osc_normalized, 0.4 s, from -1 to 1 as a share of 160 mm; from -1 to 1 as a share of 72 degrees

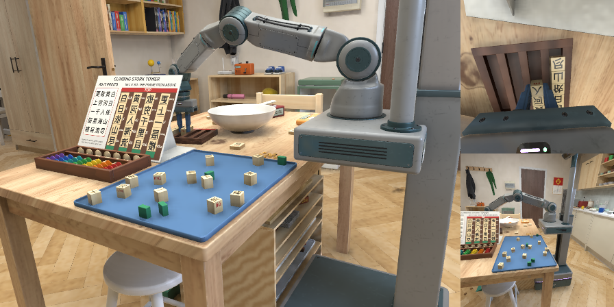R 734 -28 38, 0 0 -100, 98 21 0, 23. Base. Camera -159 1058 334, 51 -81 -28, -85 -52 -5

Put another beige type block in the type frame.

[0.001, -0.008, -0.009, 0.000, 0.000, 0.000, 0.31, 0.000, 0.000, 0.000]
